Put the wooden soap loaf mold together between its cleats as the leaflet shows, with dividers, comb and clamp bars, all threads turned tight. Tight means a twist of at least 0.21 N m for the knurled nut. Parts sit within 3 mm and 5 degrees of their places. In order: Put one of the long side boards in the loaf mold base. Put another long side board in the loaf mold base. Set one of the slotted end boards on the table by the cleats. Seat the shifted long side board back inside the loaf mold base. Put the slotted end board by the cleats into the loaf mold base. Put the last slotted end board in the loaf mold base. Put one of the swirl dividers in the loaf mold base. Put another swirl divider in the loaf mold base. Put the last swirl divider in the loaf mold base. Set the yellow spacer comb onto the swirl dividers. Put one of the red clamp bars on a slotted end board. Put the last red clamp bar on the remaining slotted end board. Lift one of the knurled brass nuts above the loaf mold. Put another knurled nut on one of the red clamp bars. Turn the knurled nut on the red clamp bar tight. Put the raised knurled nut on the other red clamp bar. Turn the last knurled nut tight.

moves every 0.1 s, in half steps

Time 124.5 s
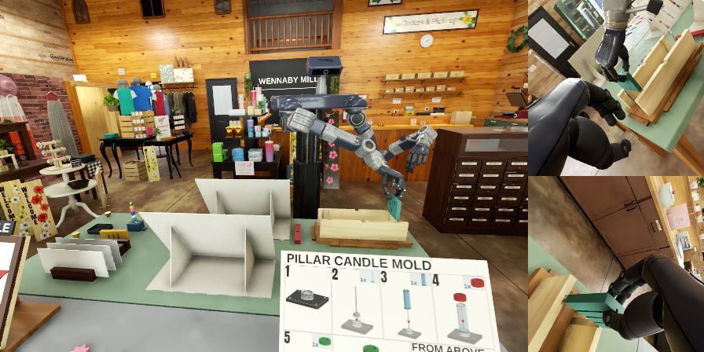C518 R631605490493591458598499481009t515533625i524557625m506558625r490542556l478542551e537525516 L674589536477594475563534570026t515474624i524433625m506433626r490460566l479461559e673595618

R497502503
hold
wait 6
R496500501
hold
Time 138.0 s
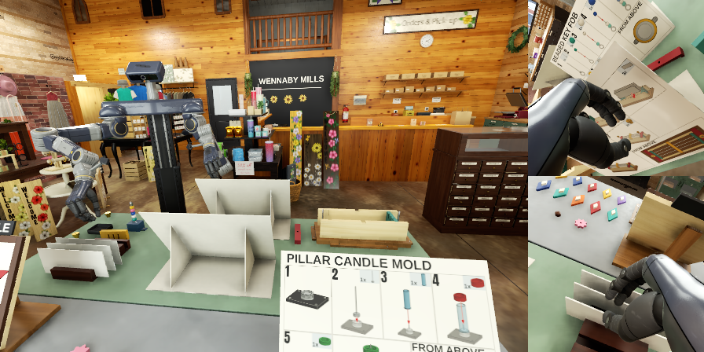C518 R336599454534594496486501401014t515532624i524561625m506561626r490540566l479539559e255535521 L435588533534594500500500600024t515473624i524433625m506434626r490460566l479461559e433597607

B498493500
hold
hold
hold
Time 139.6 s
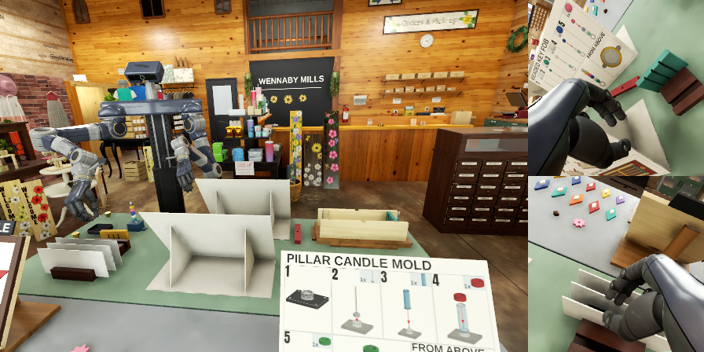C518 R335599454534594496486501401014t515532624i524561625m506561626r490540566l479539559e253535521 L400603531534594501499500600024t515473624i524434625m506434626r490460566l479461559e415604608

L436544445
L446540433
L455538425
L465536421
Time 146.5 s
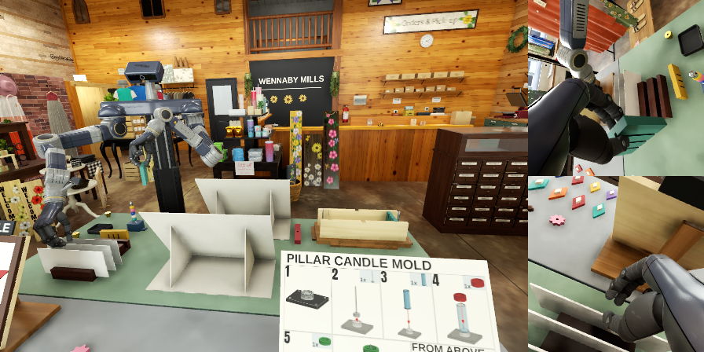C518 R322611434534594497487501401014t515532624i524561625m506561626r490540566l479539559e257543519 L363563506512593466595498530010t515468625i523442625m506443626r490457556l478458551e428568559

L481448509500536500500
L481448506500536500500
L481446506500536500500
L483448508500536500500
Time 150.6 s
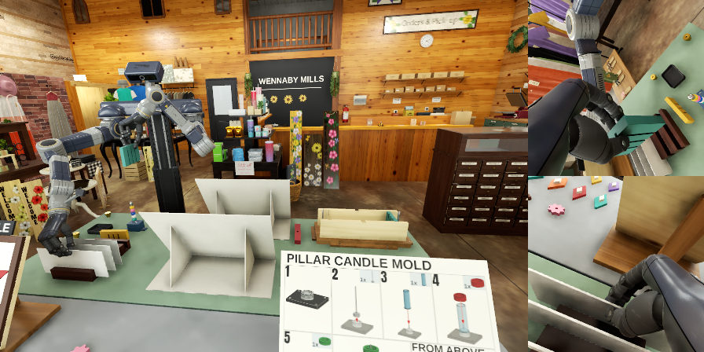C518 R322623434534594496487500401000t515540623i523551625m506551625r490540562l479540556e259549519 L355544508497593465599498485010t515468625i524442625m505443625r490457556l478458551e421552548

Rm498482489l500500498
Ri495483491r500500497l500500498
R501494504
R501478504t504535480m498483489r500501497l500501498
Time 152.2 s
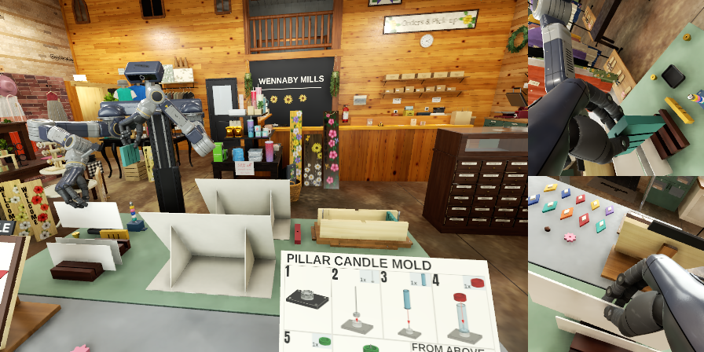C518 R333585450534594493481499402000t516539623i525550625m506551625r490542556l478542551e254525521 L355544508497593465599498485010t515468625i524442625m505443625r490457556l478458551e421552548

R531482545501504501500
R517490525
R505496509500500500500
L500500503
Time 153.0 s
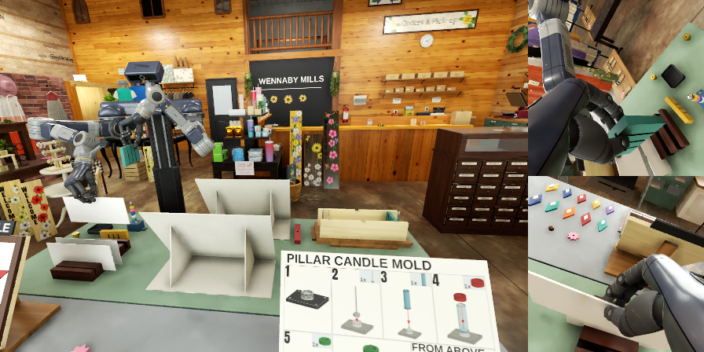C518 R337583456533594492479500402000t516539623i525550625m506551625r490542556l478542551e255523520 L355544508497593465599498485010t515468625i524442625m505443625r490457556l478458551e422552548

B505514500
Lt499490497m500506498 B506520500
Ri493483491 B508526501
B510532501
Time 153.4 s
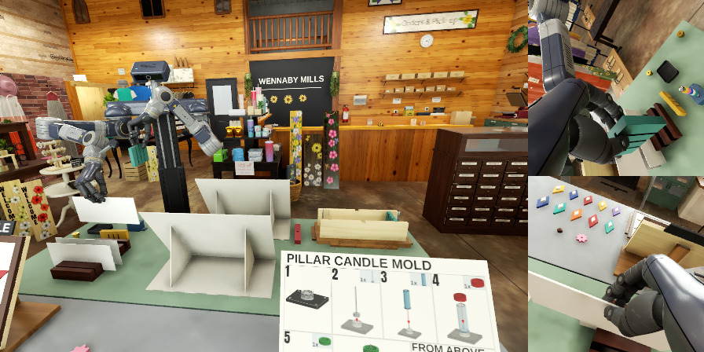C518 R348583456533594492479500402000t516539623i525551625m506551625r490542556l478542551e265523520 L366544508497593465599498485010t514467625i524442625m506443626r490457556l478458551e431552548

B512537500
B513541500
B514546501
B516550501
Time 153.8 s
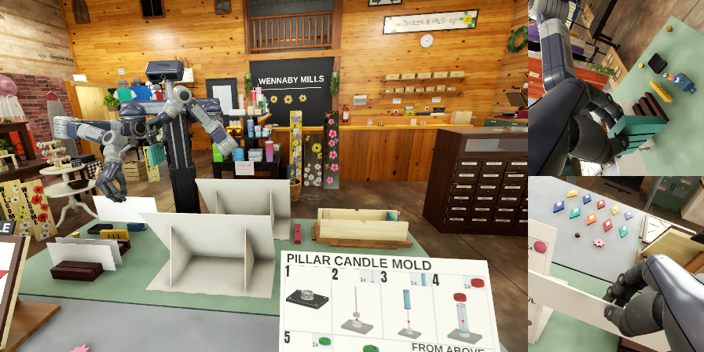C518 R368583456533594492479500402000t516539623i524551625m506551625r490542556l478542551e283523520 L386544507497593465599498485010t514467625i524442625m506443626r490457556l478458551e450552548

B517554500
B518558500
B519561501
B520563501
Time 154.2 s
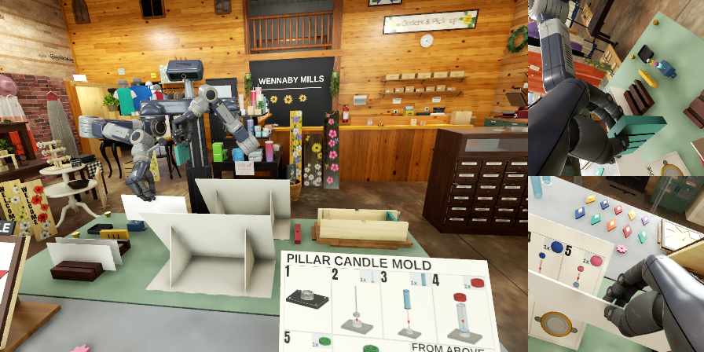C518 R396583456533594492479500402000t516539623i524551625m506551625r490542556l478542551e310523519 L414544507497593465599498485010t514467625i524442625m506443626r490457556l478458551e476552548

B521565501
B521567501
B522568501
B522569501
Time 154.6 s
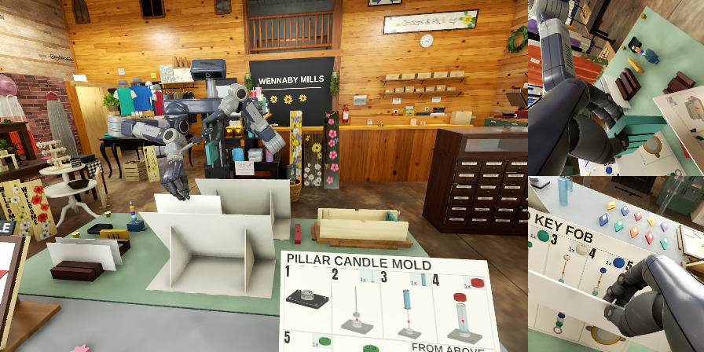C518 R428583455533594493479500402000t516539623i524551625m506551625r490542556l478542551e341523519 L445544507497593465599498485010t514467625i524442625m506443626r490457556l478458551e507552548

B522569501
B521569500
B521568500
B521566501
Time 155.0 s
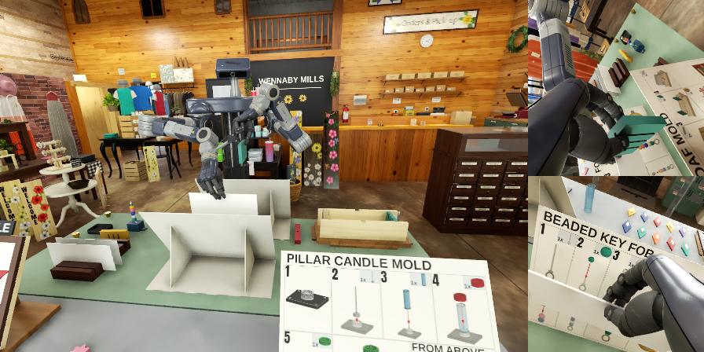C518 R460583456533594493480500402000t516539623i524551625m506551625r490542556l478542551e373523519 L477544508497593465599498485010t514467625i524442625m506443626r490457556l478458551e539552548

B521564501
B520562501
B519560501
B518556501
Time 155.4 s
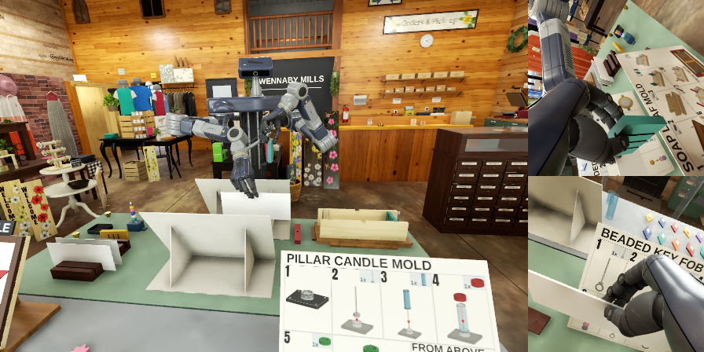C518 R489583455533594493480500402000t516539623i524551625m506551625r490542556l478542551e402523519 L506544507497593465599498486010t514467625i524442625m506443626r490457556l478458551e568552548

B517552500
B515548500
B513544500
B512539501
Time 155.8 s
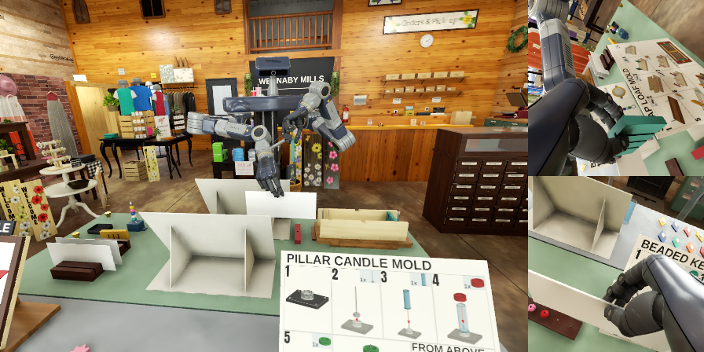C518 R511583456533594493480499402000t516539623i524551625m506551625r490542556l478542551e425523519 L528544508497593465599498486010t514467625i524442625m506443626r490457556l478458551e591552549

Rt503535480i494482490m499483490 B511534501
B509529500
B508524500
B506518500
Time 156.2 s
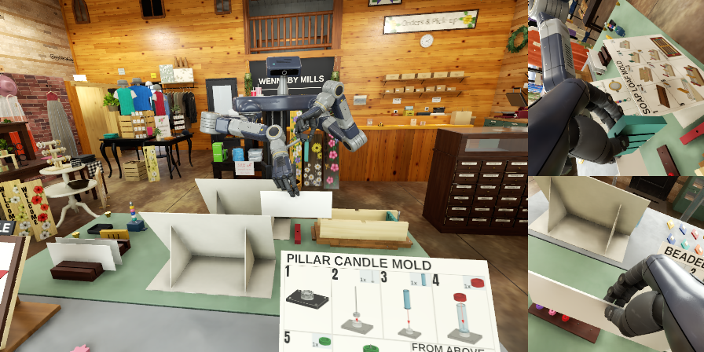C518 R524583456533594493480499402000t515539623i523551625m506551625r490542556l478542551e439523519 L541544508497593465599498486010t514467625i524442625m506443626r490457556l478458551e605552549

B504512500
hold
hold
hold
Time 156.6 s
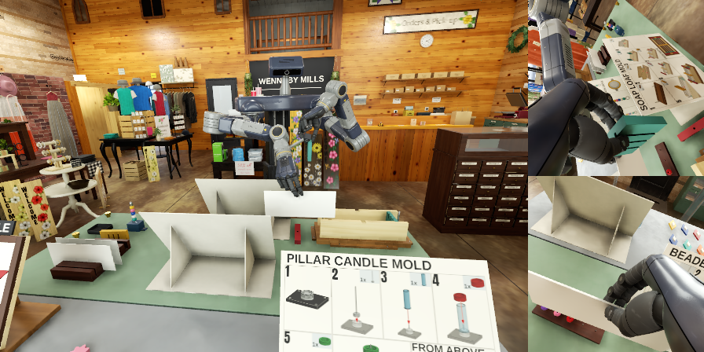C518 R526583456533594493480499402000t515539623i523551625m506551625r490542556l478542551e442523519 L543544508497593465599498486010t514467625i524442625m506443626r490457556l478458551e608552549

hold
hold
hold
hold
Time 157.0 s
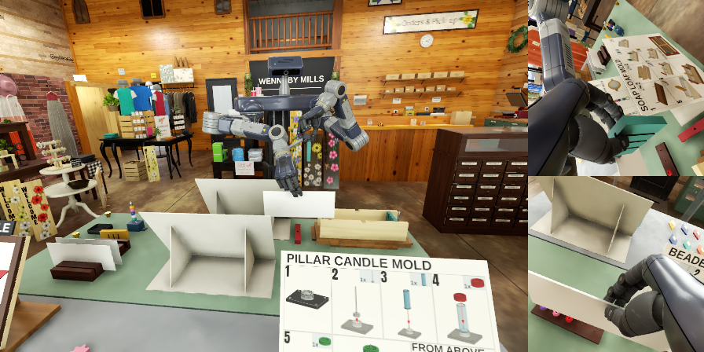C518 R525583456533594493480500402000t515539623i523551625m506551625r490542556l478542551e442523519 L542544508497593465599498486010t514467625i524442625m506443626r490457556l478458551e608552549

Lm500507496
hold
hold
L503502503
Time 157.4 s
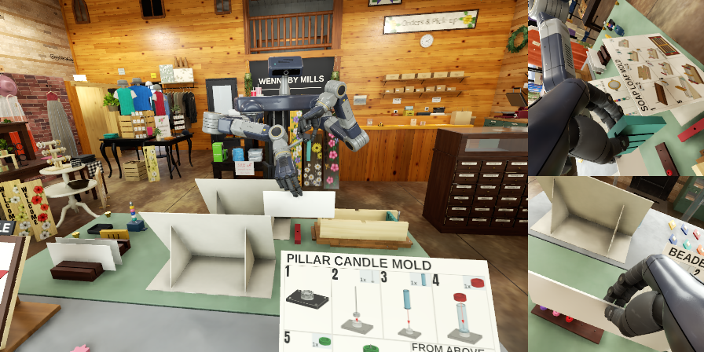C518 R525583456533594493480500402000t515539623i523551625m506551625r490542556l478542551e442523519 L542544508497593465599498486010t514467625i524442625m506443625r490457556l478458551e608552549

L508516500
L516536496
L524558494497500500500
L530574491
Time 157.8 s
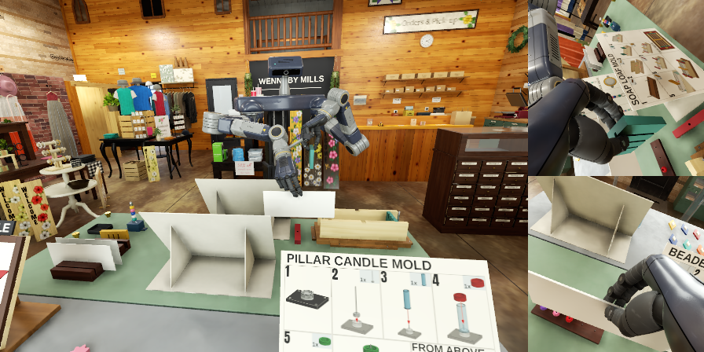C518 R525583456533594493480500402000t515539623i523551625m506551625r490542556l478542551e442523519 L546554506497593464599498486010t514467625i524442625m506443625r490457556l478458551e610558552

L534584490497500500500
L536588489497500500500
L534588490497500500500
L534588490497500500500
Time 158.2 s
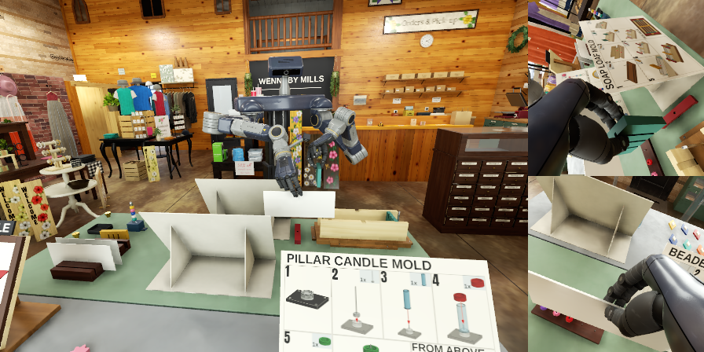C518 R525583456533594493480500402000t515539623i523551625m506551625r490542556l478542551e442523519 L554574503497593462599497486010t514467625i524442625m506443625r490457556l478458551e613572561

L536590489497500500500e511548547
L536588489497500500500e509542546
L534584490496500501500e504540543
L532580490
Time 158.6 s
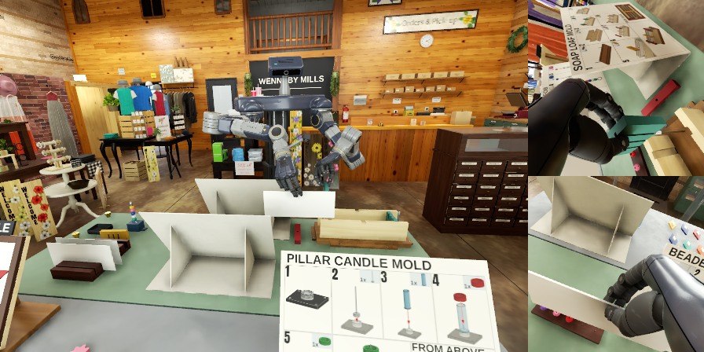C518 R525583456533594493480500402000t515539623i523551625m506551625r490542556l478542551e442524519 L561593500496592460599498486010t514467625i524442625m506443625r490457556l478458551e615582572

L523564492
Ri495483491m499482489 L517546495499500499500
L508524500
Lt501490497
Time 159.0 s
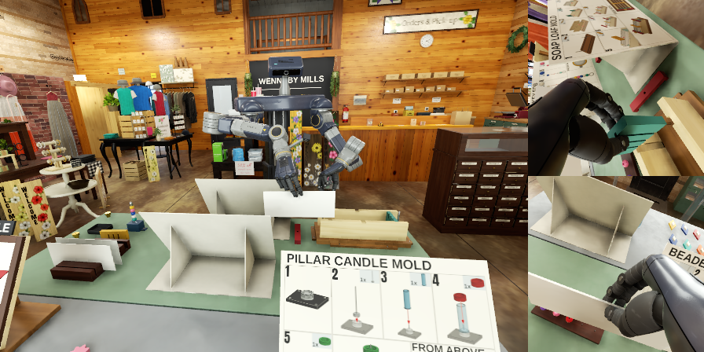C518 R525583456533594493480500402000t515539623i525550625m506551625r490542556l478542551e442524519 L564602498497591460599497486010t514467625i524442625m506443625r490457556l478458551e614587576

hold
hold
hold
L501498501
L501500501
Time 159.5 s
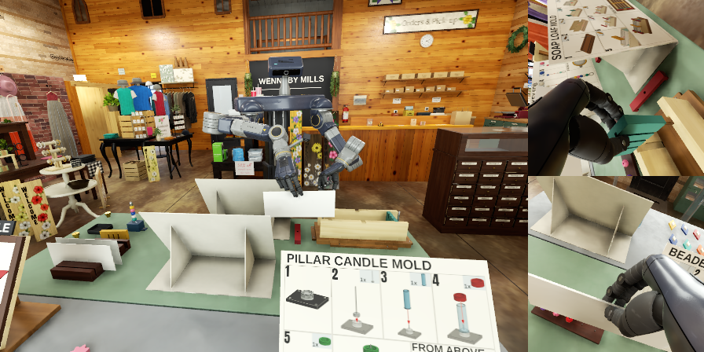C518 R525583456533594493480500402000t515539623i525550624m506551625r490542556l478542551e442524519 L564602498497591460599497486010t515467624i524442625m506443625r490457556l478458551e614586576

L500502503
L501506504497500500500
L501510504496502498500
L501510504497502497500
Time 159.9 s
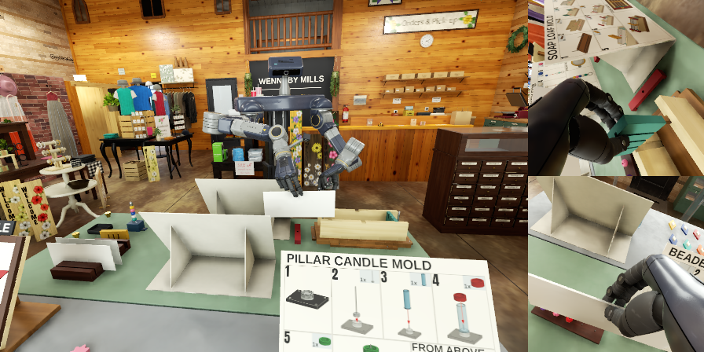C518 R525583456533594493480500402000t515539623i525550624m506551625r490542556l478542551e442524519 L564604498497591458599496485010t515467624i524442625m506443625r490457556l478458551e614587577

L501508504
L501504504
L500502503
hold
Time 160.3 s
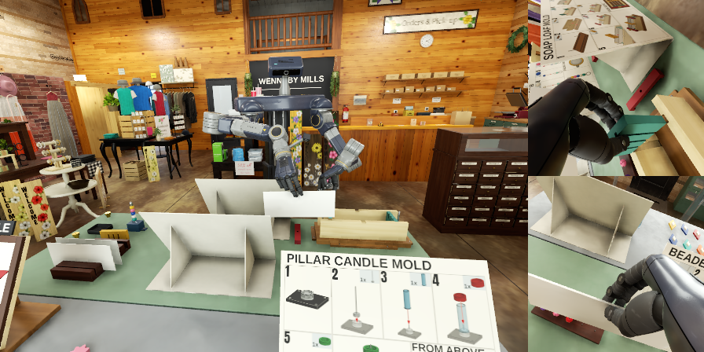C518 R525583456533594493480500402000t515539623i525550624m506551625r490542556l478542551e442524519 L564605498498591458599495485010t515467624i524442625m506443625r490457556l478458551e614588578

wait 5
Ri494482491m498482488
Lt499490497
hold
Ri496482491m497483490
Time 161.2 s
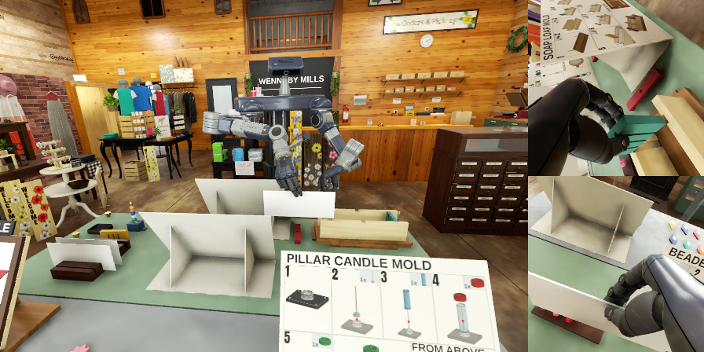C518 R525583456533594493480500402000t515539623i523551625m507551625r490542556l478542551e442524519 L564605499498591458599495485010t515467624i524442625m506443625r490457556l478458551e614588578

L500498503
hold
hold
L500500503
hold
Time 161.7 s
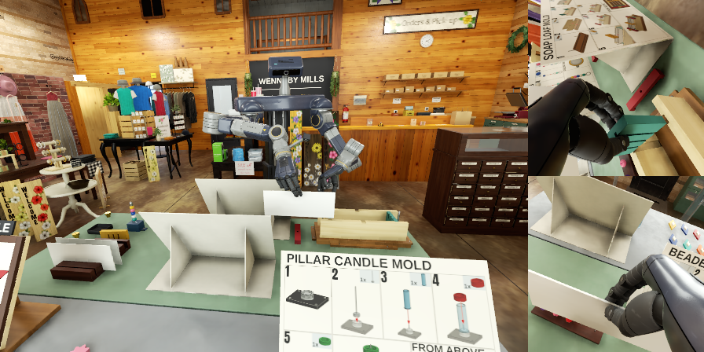C518 R525583456533594493480500402000t515540623i522551625m507551625r490542556l478542551e442524519 L564605498498591458599495485010t515467624i524442625m506443625r490457556l478458551e614588578

L500504503
L501504504
L501502504
L501500507
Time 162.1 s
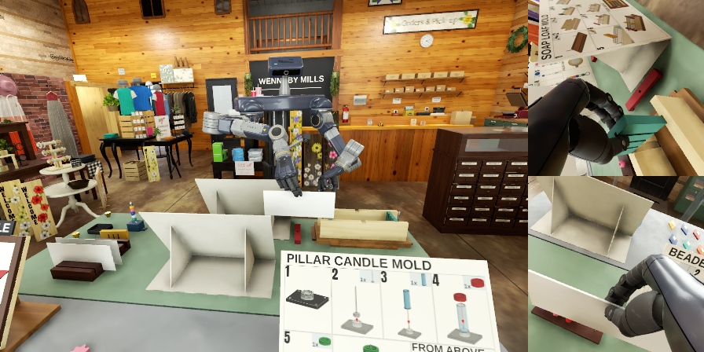C518 R525583456533594493480500402000t515540623i522551625m507551625r490542556l478542551e442524519 L564606499498591458599496485010t515467624i524442625m506443625r490457556l478458551e613588578

L501500504
L501500501503500500500
L499500499504500499500
Ri497483491m497483489 L499500499504500499500
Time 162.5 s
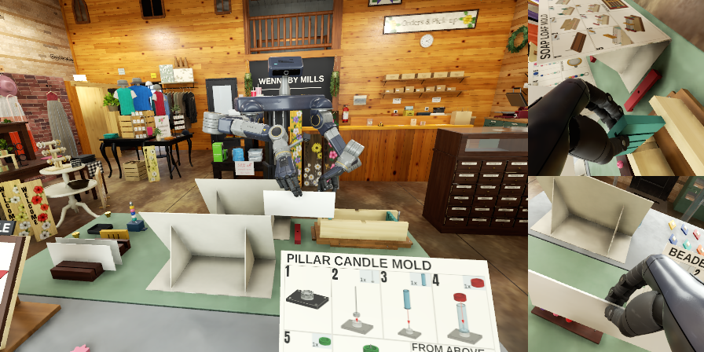C518 R525583456533594493480499402000t515540623i522551625m507551625r490542556l478542551e442524519 L564606499498592460599495485010t515467624i524442625m506443625r490457556l478458551e613588577

L500500500
hold
Ri495483491m497482488
hold
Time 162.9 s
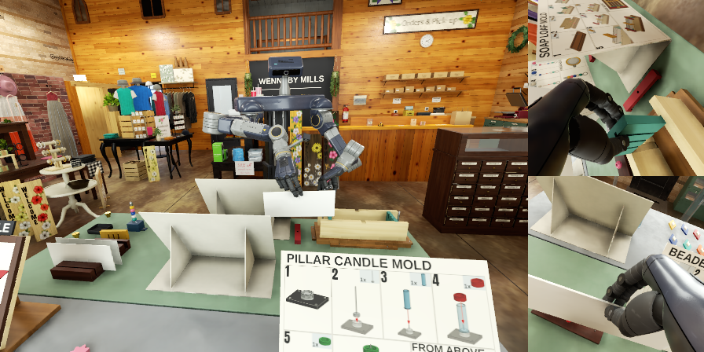C518 R525583456533594493480500402000t515540623i524551625m507552625r490542556l478542551e442524519 L564607498498592461599495485010t515467624i524442625m506443625r490457556l478458551e613587577

L500500503
L500508503
L500520503
L501530501
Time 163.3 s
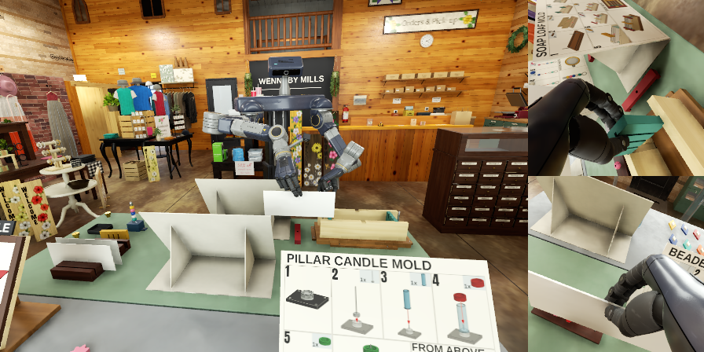C518 R525583456533594493480500402000t515540623i522551625m507551625r490542556l478542551e442524519 L564609498498592461599496485010t515467624i524442625m506443625r490457556l478458551e613588578

L501536501
L501540501
L501542504
L500542503
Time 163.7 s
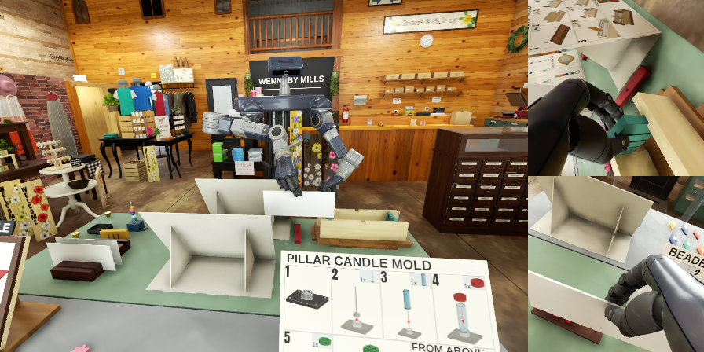C518 R525583456533594493480500402000t515540623i522551625m507551625r490542556l478542551e442524519 L564618498498592461599495485010t515467624i524442625m506443625r490457556l478458551e611591580

L500540503
L501530501
L500522503
L500512503
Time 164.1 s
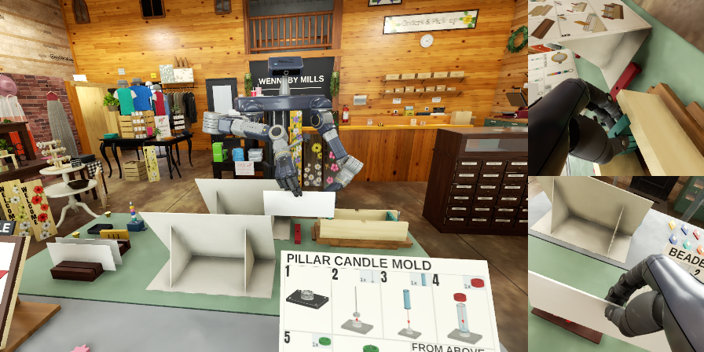C518 R525583456533594493480500402000t515540623i522551625m507551625r490542556l478542551e442524519 L564625498498592461599495485010t515467624i524442625m506443625r490457556l478458551e610593582

hold
Ri497484492m497482488
hold
Lt499493498m500505498
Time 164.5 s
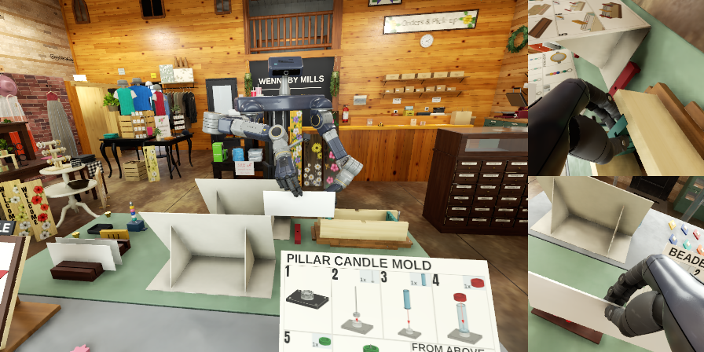C518 R525583456533594493480500402000t515540623i524551625m507551625r490542556l478542551e442524519 L564626498498592461599495485010t515467624i524442625m506443625r490457556l478458551e609593583

Lt500498499i500501500m500502499
Lt500501500i500499500m500499500
Lt500502500i500497500m500498500
Lt500503500i500496500m500496500
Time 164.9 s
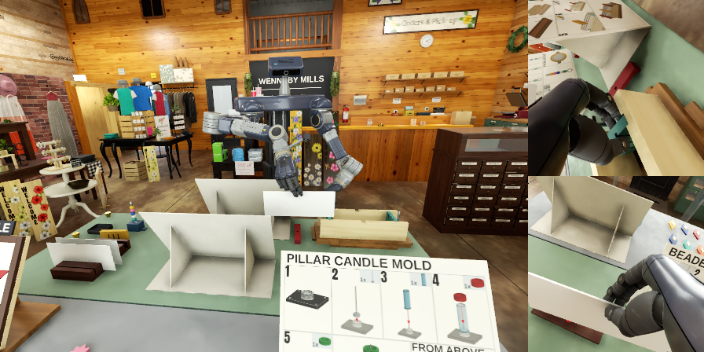C518 R525583456533594493480500402000t515540623i524551625m506551625r490542556l478542551e442524519 L564626498498592461599495485013t515469625i524441625m506441625r490457556l478458551e609593583

Lt500504500i500495500m500496500
Lt500503500i500496500m500494500r500501502l501502502
Lt500501500i500497500r500502506l500501503
Lr500500505l501502506
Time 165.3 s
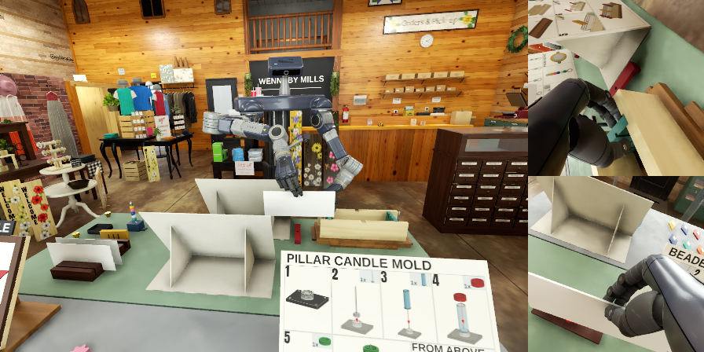C518 R525583456533594493480500402000t515540623i524551625m506551625r490542556l478542551e442524519 L564626498498592461599495485021t515472625i524436625m506436625r490459558l478460553e609593583

Lr500501503
L500496503r500500502l500500503
L501480501r500500502l500500502
L501460501500498500500r500500502l500500502
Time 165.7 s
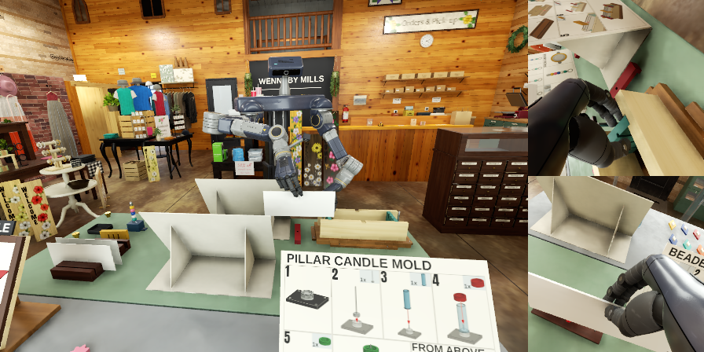C518 R525583456533594493480500402000t515540623i524551625m506551625r490542556l478542551e442524519 L564624498498592461599495485022t515472625i524435625m506435625r490459563l478460557e610593582

L506440500500494500500r500500502e516480485
L510428499500490500500t500495500i500504500m500504500r500501503
L516428494500480500500t500496499i500501499m500502499r500501502
L522434491503472500500t501491498i499504499m500504499r500500499l501500498
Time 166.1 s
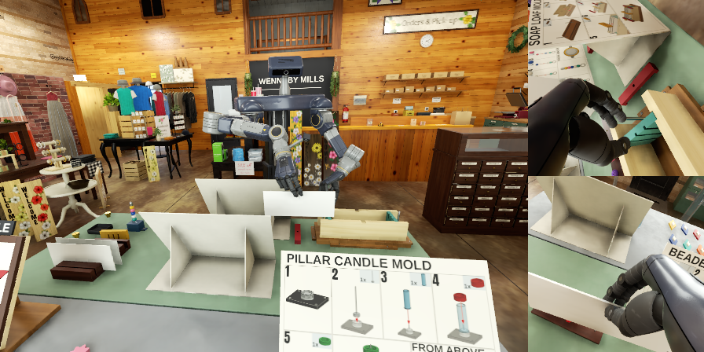C518 R525583456533594493480500402000t515540623i524551625m506551625r490542556l478542551e442523519 L566610497502592461600495494017t515469624i524437625m506437625r490460566l478461559e613589579

L527436488503466500500t500499500i500501500m500501500r500500501l501500500
L529438487504464499500t500496499i500502500m500502500r500500499l501500500
L529442487507464502500t500495499i500503500m500503499r500500497l500500498
L527442486508464503500t500501500i500499500m499500500r500500501l500500501
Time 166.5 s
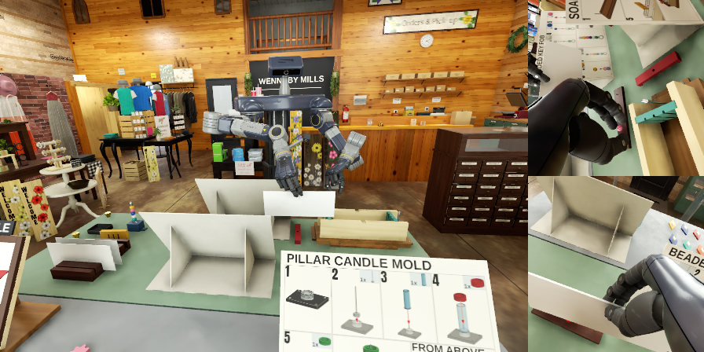C518 R525583456533594493480500402000t515540623i524551625m506551625r490542556l478542551e442523519 L573596494511593466598496520010t515464623i524439625m506439625r490460565l479461558e615585575

L527446486511464503500t500498500i500501500m500501500r501500500l500501500
L527448486513466505500t500503501i500499501m500499501r500500502l500500502
Ri495484492m498481487 L529450487514466506500t500497500i500502500m500502500r500500499l500500499
R504498504 L529452487515466508500t500503501i500500501m500499501r500500501l500500501
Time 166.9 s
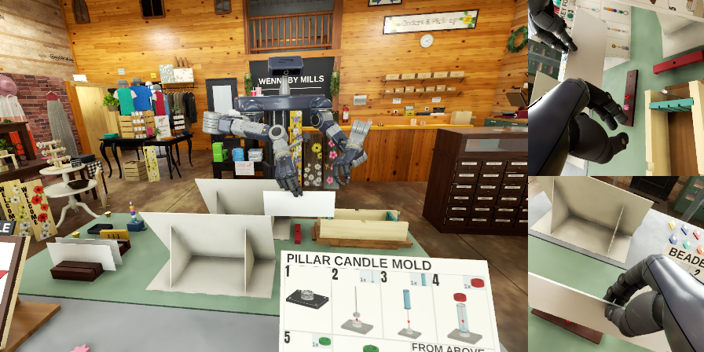C518 R525583456533594493480500402000t515540623i524551625m506551625r490542556l478542551e442523519 L579585491515597479589496545010t515464624i524439625m506440625r490460565l478461559e617578569

R519500512 L529456487514468509500t500503501r500500501
R539502524497500500500 L529458487512468510500i500499500
R564502537e546502476 L529458487514468512500
R580504546496498501500e561502471 L529460487514468512500e509464481
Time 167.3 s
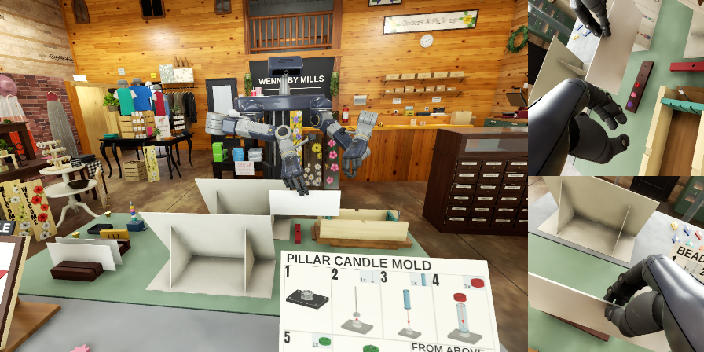C518 R533583460533594492480498402000t515540623i524551625m506551625r490542556l478542551e447524516 L585576488510599493576497565012t515467625i524439625m506439626r490460566l478461560e618571564

R590506550e572504469 L530464488512468513500e511468485
R593508553496500501500e578508472 L533466489511466515500
R593506553496500501500e586510475 L530468488509466513500
R593506553497498500500e589508481 L529470487508468514500
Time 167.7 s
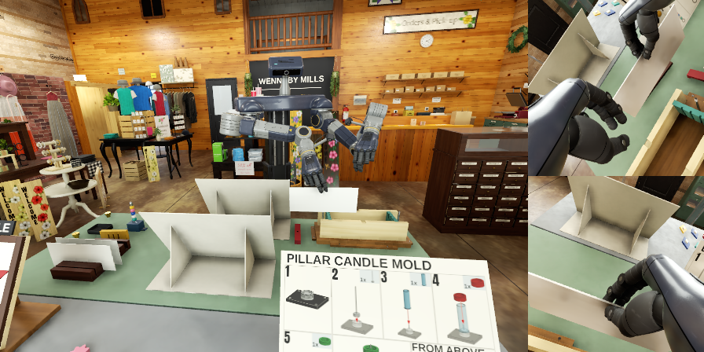C518 R553585471533594489481495402000t515540623i524551625m506551625r490542556l478542551e464525510 L592569485500600504557497582013t515467625i524439625m506439626r490460566l478461560e620565561

R591506552497498500500e594510487 L529472487506468516500
R591506552496498501500e597514493 L529474490506468516500
R591506552496498501500e600512500 L530474491506468516500
R591506552496500501500e599512507 L530476491506466516500
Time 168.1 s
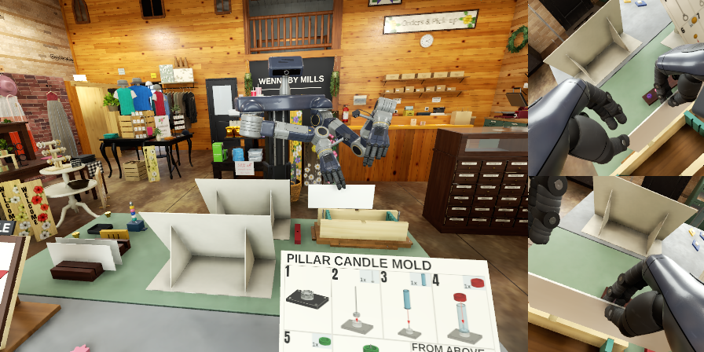C518 R574587481532594487482492402000t515540623i524551625m506551625r490542556l478542551e485527508 L598563482486599507536498593013t515467625i524439625m506439626r490460566l478461560e622562560

R590508550496500501500e597514514 L529480490504466516500
R586510549496498501500e595516521 L529482490502466517500
R572516543e581516523 L529482490501466516500
R557522535497498500500e564516522 L529482490501466513500
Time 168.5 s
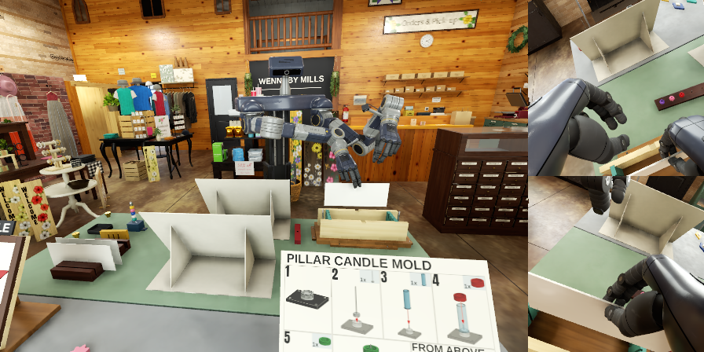C518 R593590491531594485483490402000t515540623i524551625m506551625r490542556l478542551e506530513 L604559479472596504510498599013t515467625i524439625m506439626r490460566l478461560e623561561

R533526521 L526482490500466511500
R512526510 L526484490498466507500
R500516503 L525484488498466504500
L523486490499466501500
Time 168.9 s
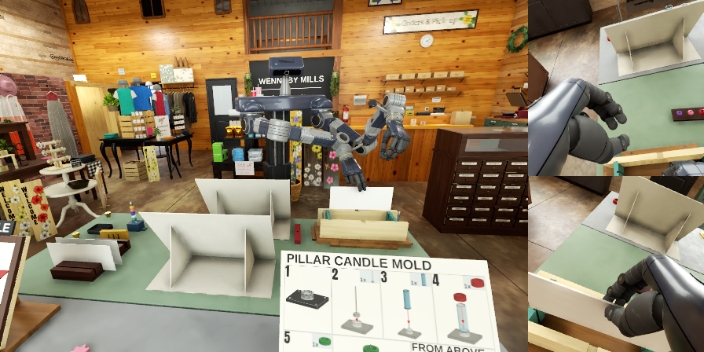C518 R598595494531594484484489402000t515540623i524551625m506551625r490542556l478542551e511533515 L611555476465594496484499599013t515467625i524439625m506439626r490460566l478461560e624560561

L519490494499472499500
L513492496499480499500
L506494500
hold
